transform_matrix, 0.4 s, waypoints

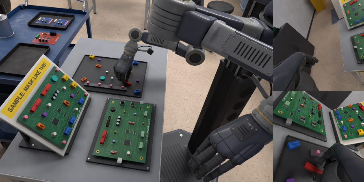R 359 -232 23, 0 0 -100, 78 62 0, 4, tips 15 32 125, 16 58 126, 7 44 72, -10 40 65, -22 40 58. L 328 382 308, 0 0 -100, -100 0 0, 96, tips 15 12 123, 21 -106 124, 4 -106 125, -13 -107 122, -28 -104 102. Base. Camera 596 540 751, -26 -66 -70, -94 33 4
right matrix: -0.620 0.785 0.000 0.359 0.785 0.620 -0.001 -0.232 -0.001 0.000 -1.000 0.023; gripper: 0.004; thumb: 0.015 0.032 0.125; index: 0.016 0.058 0.126; middle: 0.007 0.044 0.072; ring: -0.010 0.040 0.065; little: -0.022 0.040 0.058
left matrix: 0.000 -1.000 -0.002 0.328 -1.000 0.000 0.001 0.382 -0.001 0.002 -1.000 0.308; gripper: 0.096; thumb: 0.015 0.012 0.123; index: 0.021 -0.106 0.124; middle: 0.004 -0.106 0.125; ring: -0.013 -0.107 0.122; little: -0.028 -0.104 0.102
base: 0.000 0.000 0.000

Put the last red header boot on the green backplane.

right matrix: -0.486 0.874 -0.002 0.378 0.874 0.486 -0.009 -0.207 -0.007 -0.007 -1.000 0.063; gripper: 0.002; thumb: 0.015 0.033 0.124; index: 0.016 0.056 0.126; middle: 0.007 0.043 0.072; little: -0.021 0.039 0.059
left matrix: 0.000 -1.000 -0.001 0.328 -1.000 0.000 0.001 0.382 -0.001 0.001 -1.000 0.307
